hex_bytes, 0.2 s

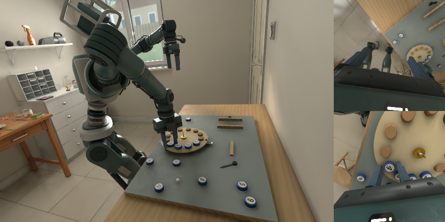R -36 400 658, 0 100 -1, 92 1 39, 39. L 21 128 1013, 0 100 0, 36 0 -93, 110. Base. Camera 453, -5 36 93, 99 13 0

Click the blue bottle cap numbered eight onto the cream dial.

8017FF7E7800800800A63800800800800800800000800800800
